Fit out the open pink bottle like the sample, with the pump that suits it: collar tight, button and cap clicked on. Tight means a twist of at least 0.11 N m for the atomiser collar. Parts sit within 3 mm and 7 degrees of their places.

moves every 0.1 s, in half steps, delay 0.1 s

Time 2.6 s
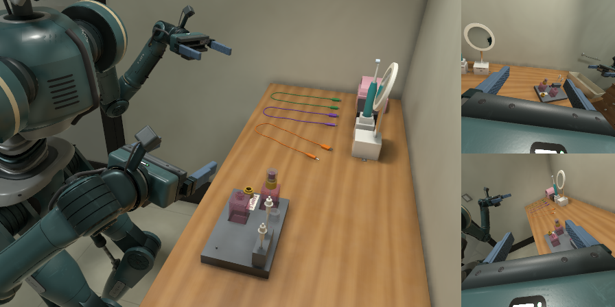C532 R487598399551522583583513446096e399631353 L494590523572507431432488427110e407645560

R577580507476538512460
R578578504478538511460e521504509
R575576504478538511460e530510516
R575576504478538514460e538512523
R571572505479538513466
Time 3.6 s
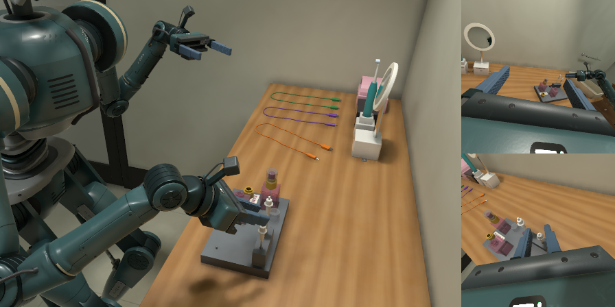C532 R519630402577554533539500408026e413635362 L494590523572507431432488427110e407645560

hold
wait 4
R503508503
R504516505501502502500
R505524506
R508528506
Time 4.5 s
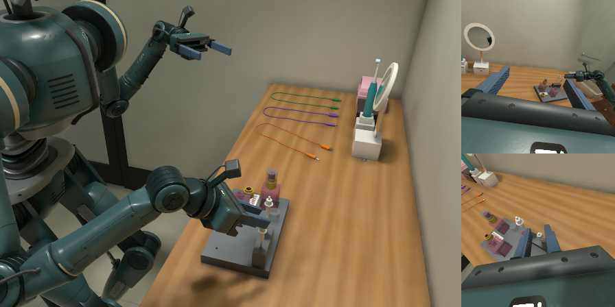C532 R520632402577554533539500408026e413636363 L494590523572507431432488427110e407645560

R510526505
R505518503
R504508502
hold
R500500500
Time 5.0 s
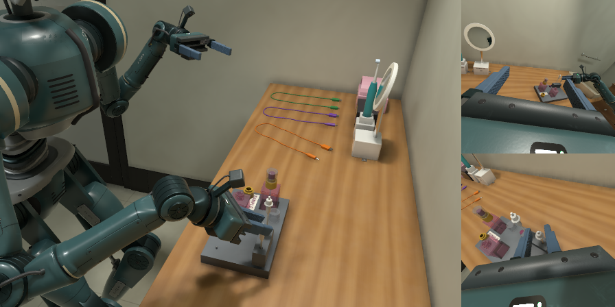C532 R522638403577554533538501408026e413637365 L494590523572507431432488427110e407645560

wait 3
R500500500500500500497
hold
hold
R500500500500500500497
hold
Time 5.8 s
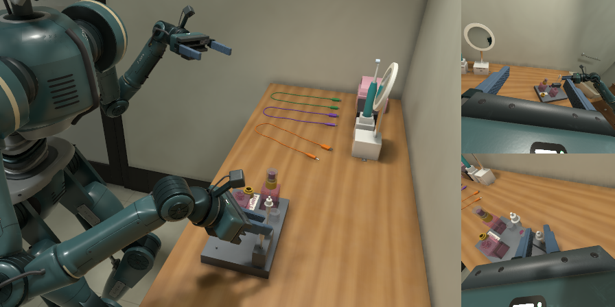C532 R522638403577554533538501408020e413637365 L494590523572507431432488427110e407645560

R500500500500500500497
hold
R500500500500500500497
hold
R500500500500500500497
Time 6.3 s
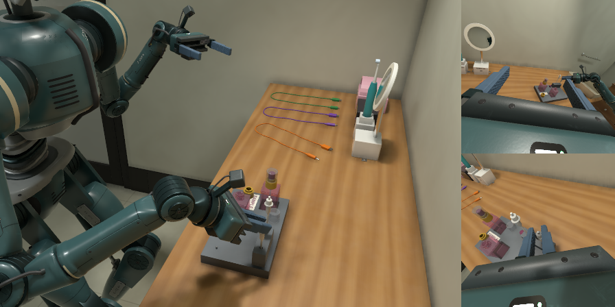C532 R522638403577554533538501408014e413637365 L494590523572507431432488427110e407645560

hold
R500500500500500500497
hold
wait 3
R500480500
R500458500
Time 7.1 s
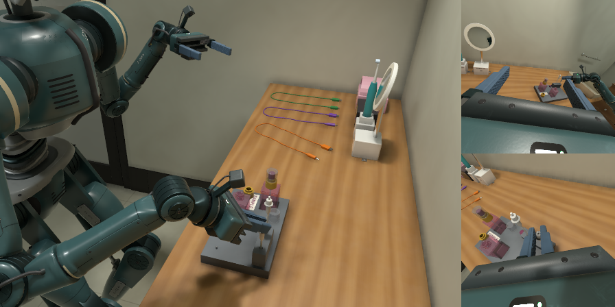C532 R522637403577555533538501408011e413637365 L494590523572507431432488427110e407645560

R500432500
R498416507500498500500
R490418535502494499500
R483436565502488499500
R475468590500482500500
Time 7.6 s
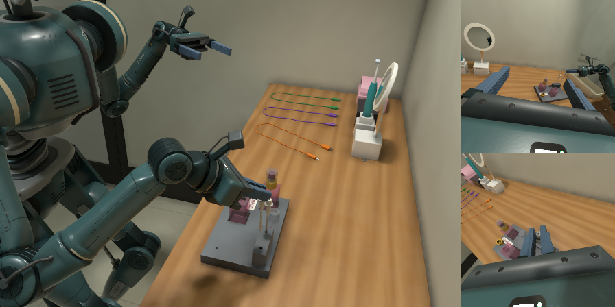C532 R520618408577554535541501409011e420632363 L494590523572507431432488427110e407645560

R470496600500480500500
R469508601500480500500e516518537
R471506594500482500500
R479504574500486500500
R487504546500490500500
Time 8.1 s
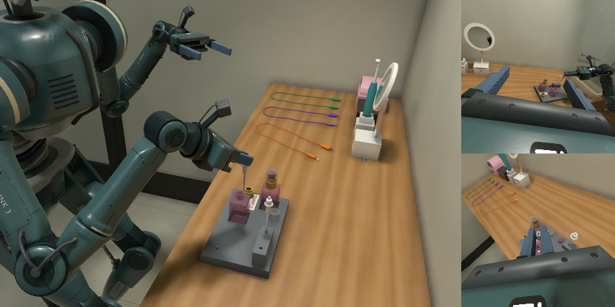C532 R512617434570554548556500417011e427634371 L494590523572507431432488427110e407645560

R493502522
hold
hold
R500500500
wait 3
R502512499
R500524497
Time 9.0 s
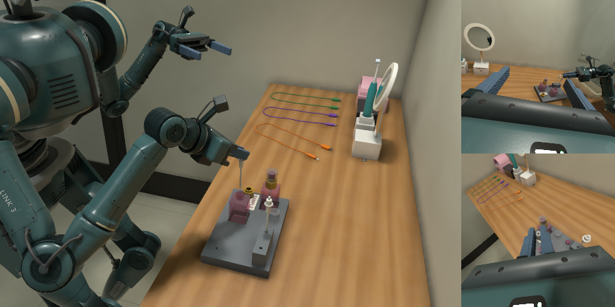C532 R511617438568554550559500419011e428635373 L494590523572507431432488427110e407645560

R500536497
R500544500
R500554500
R500556500
R500548500
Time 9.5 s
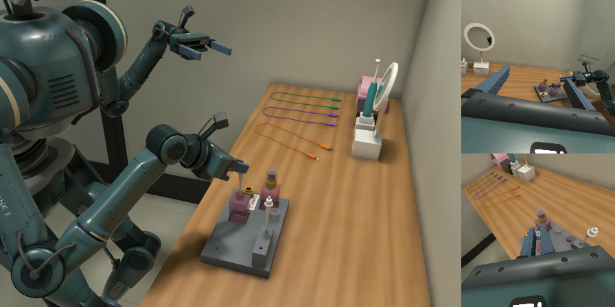C532 R511628438568554550559501419011e422638373 L494590523572507431432488427110e407645560

R500536500499500498500
R499528498
R499524498
R500524500
R500522500
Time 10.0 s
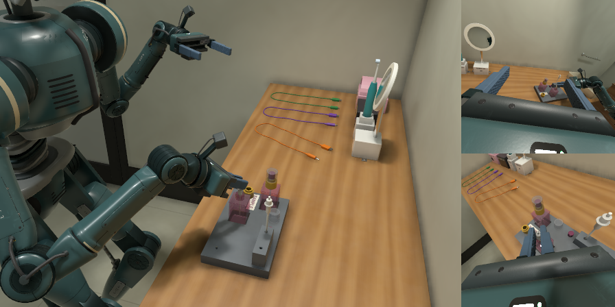C532 R511637438568554550559500419011e417641373 L494590523572507431432488427110e407645560

hold
R500504500
hold
hold
R500500500500500500514
hold
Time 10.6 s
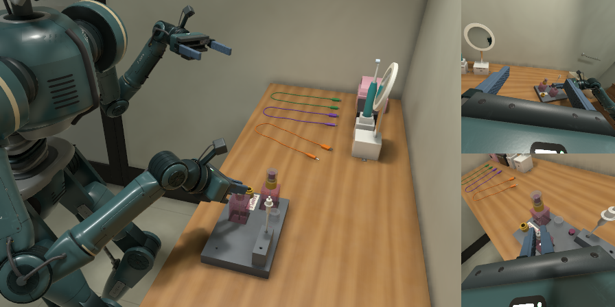C532 R511640438568553550559500419011e416642373 L494590523572507431432488427110e407645560

hold
hold
hold
hold
R498488501493492504500
R498474501485484507500
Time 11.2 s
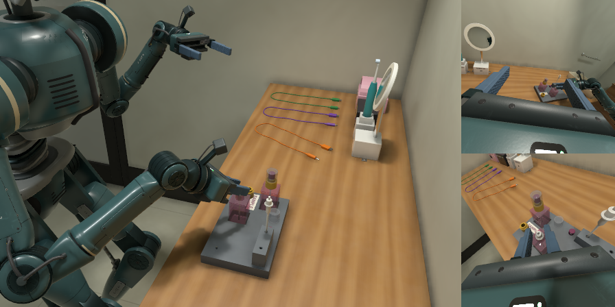C532 R511640438568554550559500419025e416642373 L494590523572507431432488427110e407645560

R497460503475474514500
R495458507465466517500
R500480518457460521500
R506508532456458522500
R508528540456456522500e583448553
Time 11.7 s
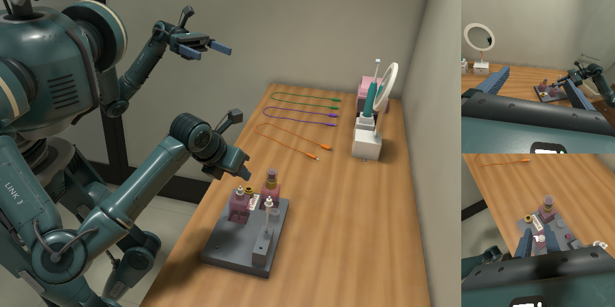C532 R511634442540580544584488447025e439625373 L494590523572507431432488427110e407645560

R510540545456456522500
R511546546456456522500
R511544543456458522500
R511540541459460520500
R512536535462464517500
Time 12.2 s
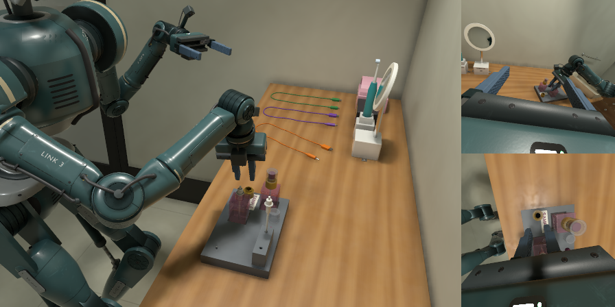C532 R513644453511598519599492486025e455614389 L494590523572507431432488427110e407645560

R510526523471472512500
R506516516481482509500
R504510507491492505500
hold
hold
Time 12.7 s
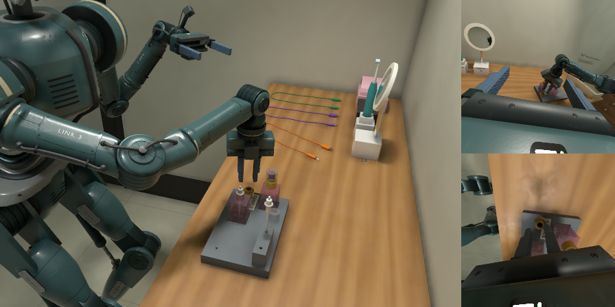C532 R515650458499600501600501505025e461605406 L494590523572507431432488427110e407645560

hold
R500500500
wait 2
R501508502
R503518503
R503526503
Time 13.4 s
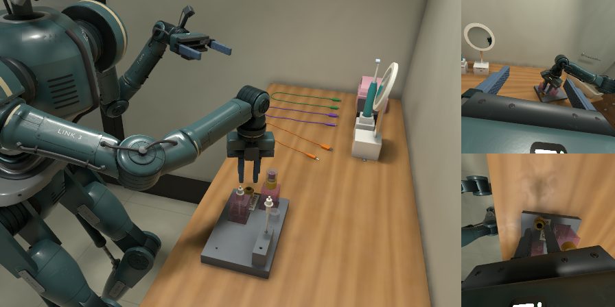C532 R515651459500600501600500505025e461605406 L494590523572507431432488427110e407645560

R504528502
R501526502500498497500
R500520500
R500510500500500500500
hold
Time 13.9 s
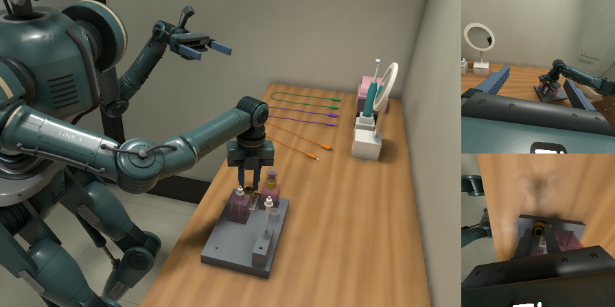C532 R516657459501600501600499506025e460607407 L494590523572507431432488427110e407645560

hold
hold
R500500500500500500495
hold
hold
R500500500500500500495
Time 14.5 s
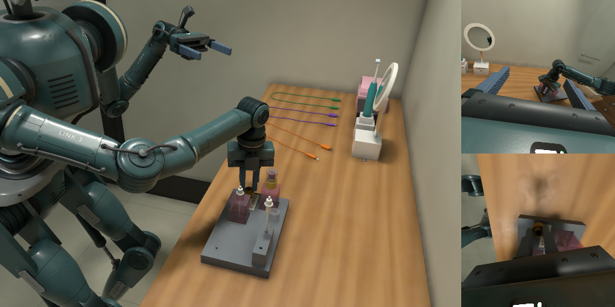C532 R516657459500600501600500506020e460607408 L494590523572507431432488427110e407645560

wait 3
R500500500500500500495
hold
hold
R500486500500486500500
R500470500500468500500
R500450497500446500500e508480493
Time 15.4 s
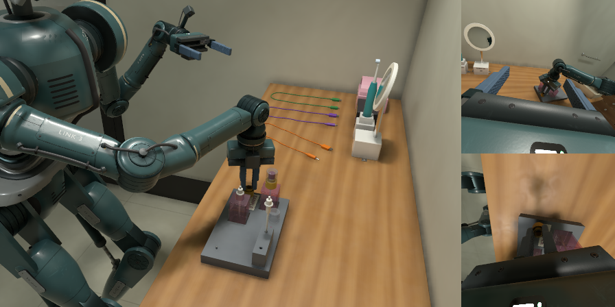C532 R516655459500600501599499513017e461607407 L494590523572507431432488427110e407645560

R501438492500430500500
R497436479500418500500
R494442466500412500500
R492448454500412500500
R491452450500412500500
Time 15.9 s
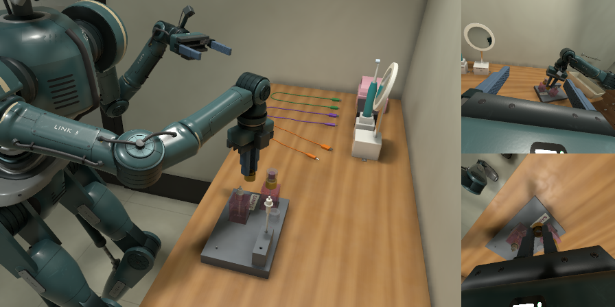C532 R515640453501600501566499575017e463599401 L494590523572507431432488427110e407645560

R491452447500410500500e498460443
R491454447498410501500
R492468457498416501500
R494488468500424500500e495472467
R497506481500442500500e495480476
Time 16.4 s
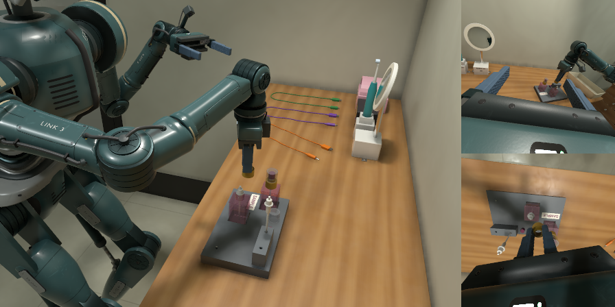C532 R513629440500600501490499600017e462590387 L494590523572507431432488427110e407645560

R499514490500462500500e497492487
R500512497500480500500e498500494
Re500502500
hold
hold
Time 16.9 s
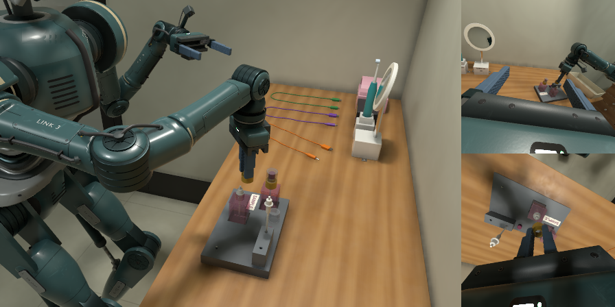C532 R512631438500600501466499594017e461588383 L494590523572507431432488427110e407645560

hold
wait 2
R490506498
R482514494498500501500
R483520493
R488524495
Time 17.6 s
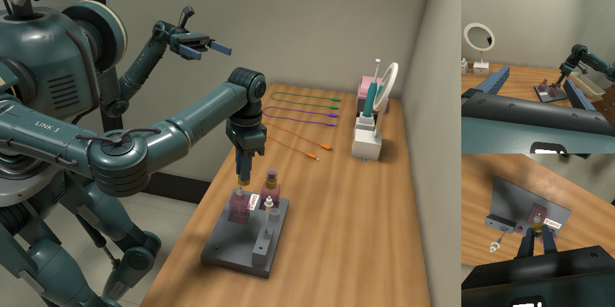C532 R510633438500600501466499594017e460589382 L494590523572507431432488427110e407645560

R492526497
R497524500
R500520500
R500518500
R500516500
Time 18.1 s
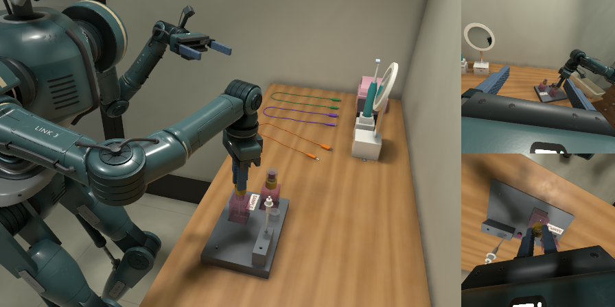C532 R509640437500600501466499594017e459593380 L494590523572507431432488427110e407645560

R500514500
hold
hold
R501504502500546500500
R500504503500592500500
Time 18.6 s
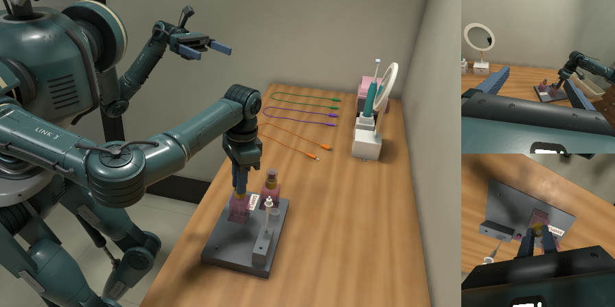C532 R509641437500600501470499595017e459593380 L494590523572507431432488427110e407645560

R501504504500610500500
R503504503500610500500
R503504503500610500500e498518507
R503506503500612500500
R504506502500612500500
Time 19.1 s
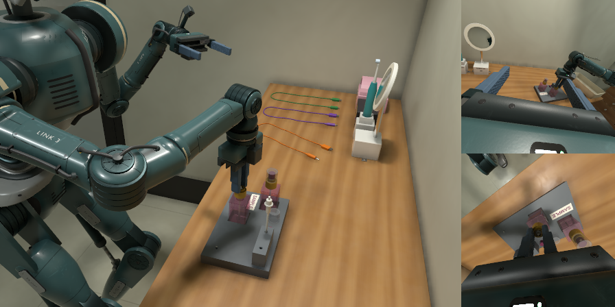C532 R509641438500600501572500569017e459597382 L494590523572507431432488427110e407645560

R503506500500612500500
R503506500500612500500
R503506500500610500500e498522510
R503506500498610501500
R504506499500612500500e500504503
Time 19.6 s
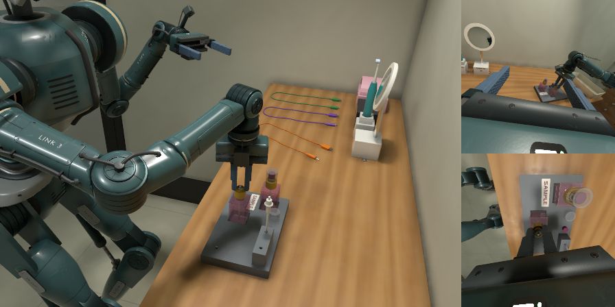C532 R510641438500600501599500484017e459600384 L494590523572507431432488427110e407645560

R503506497500612500500
R503506497500612500500
R502506496500612500500e499502498
R502506496500612500500e500494494
R502504496500612500500
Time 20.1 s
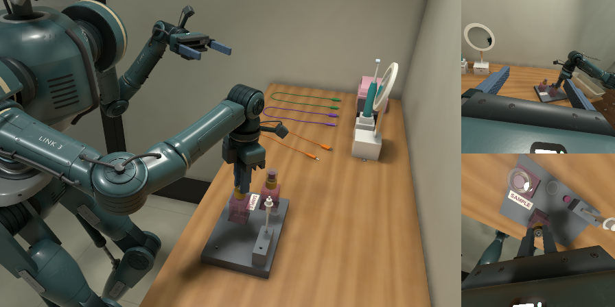C532 R510641438500600501536501407017e458601384 L494590523572507431432488427110e407645560

R500504497498610501500
R500504497498610501500e499500498
R499502496500612500500
R497502497500612500500e499496493
R497502497500610500500
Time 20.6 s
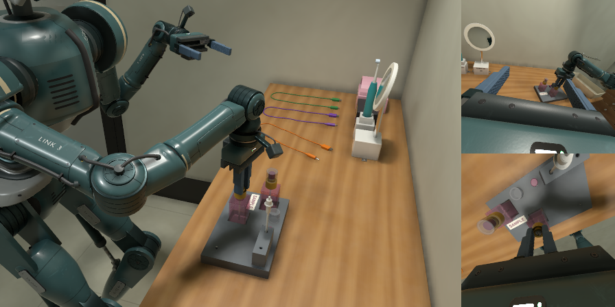C532 R510642437500600501430500429017e458601383 L494590523572507431432488427110e407645560

R497500497500610500500e499502498
R497500500498610501500
R497500500498610501500
R497500500500602500500
R497500500500564500500
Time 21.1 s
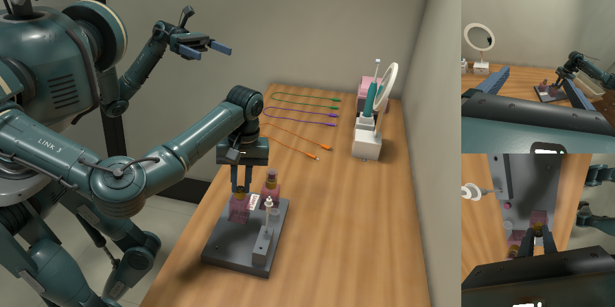C532 R509642437500600501401500513017e458602384 L494590523572507431432488427110e407645560

R500500500500524500500
R500498500
hold
R500500500500500500519
hold
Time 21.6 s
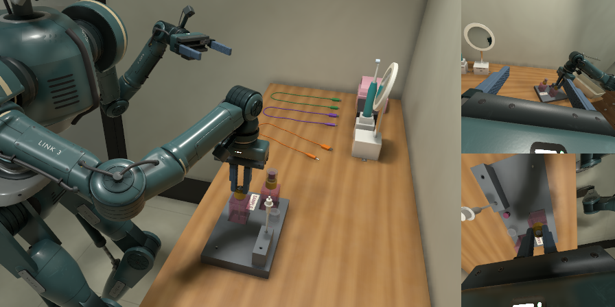C532 R509642436500600501405500532017e457604384 L494590523572507431432488427110e407645560

hold
hold
hold
hold
R500500500500492500500
R500500500500456500500
